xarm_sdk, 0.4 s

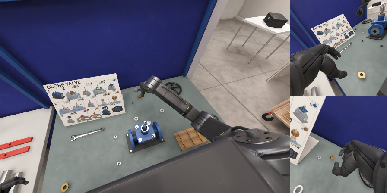R 554 -134 169, 2 21 -98, 99 -13 -1, 13, tips 14 21 90, 14 58 92, 5 37 62, -8 34 55, -18 32 50. L 225 444 180, 0 -40 -92, -93 34 -14, 47, tips 13 -10 104, 20 -69 105, 5 -69 105, -8 -34 55, -18 -33 50. Base. Head -18 53. Camera 122 -22 723, 57 -19 -80, -31 -95 0
right.set_servo_cartesian([553.8, -134.4, 168.7, -179.5, -12.3, 82.3])
right.set_gripper_position(139)
right.move_thumb(13.8, 21.5, 90.5)
right.move_index(14.3, 57.7, 91.7)
right.move_middle(5.0, 36.8, 62.0)
right.move_ring(-8.3, 33.9, 55.5)
right.move_little(-18.3, 32.4, 50.3)
left.set_servo_cartesian([225.1, 444.3, 179.6, -171.1, -22.0, -113.4])
left.set_gripper_position(491)
left.move_thumb(12.6, -9.6, 104.4)
left.move_index(19.6, -68.9, 105.4)
left.move_middle(5.4, -68.6, 105.5)
left.move_ring(-8.0, -34.0, 55.2)
left.move_little(-18.2, -32.8, 49.7)
base.move(0.0, 0.0, 0.0)
head.move(-18.2, 52.9)

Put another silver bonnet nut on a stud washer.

right.set_servo_cartesian([606.0, -85.8, 83.4, -179.9, -12.1, 82.5])
right.set_gripper_position(135)
right.move_thumb(13.9, 21.1, 90.5)
right.move_middle(4.9, 36.8, 61.7)
right.move_ring(-8.3, 34.1, 55.5)
right.move_little(-18.1, 32.3, 50.4)
left.set_servo_cartesian([225.1, 444.2, 179.6, -171.1, -22.0, -113.4])
left.set_gripper_position(488)
left.move_thumb(12.5, -8.9, 104.1)
left.move_index(19.6, -68.7, 105.4)
left.move_middle(5.4, -68.4, 105.5)
left.move_ring(-8.0, -33.9, 55.6)
left.move_little(-17.4, -32.4, 50.1)
base.move(-0.1, 0.0, 0.0)
